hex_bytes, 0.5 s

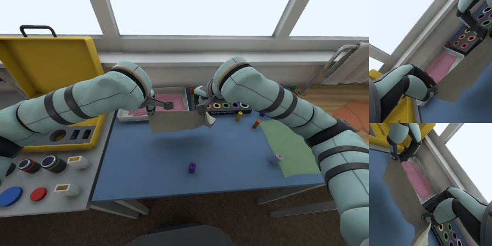R 62 347 326, 1 100 0, -42 0 91, 0, tips 13 28 105, 19 41 105, 4 41 105. L -97 347 310, 0 100 0, 7 0 -100, 0, tips 13 -35 103, 18 -47 104, 4 -47 104. Base. Head -8 38. Camera 493, 3 79 61, 100 -4 0

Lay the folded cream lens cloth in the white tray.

A7EA3C8088058006A6FFF8008008008008008008008008004E46AA8008077F383CFFF800800800800800800800800800800800800800800
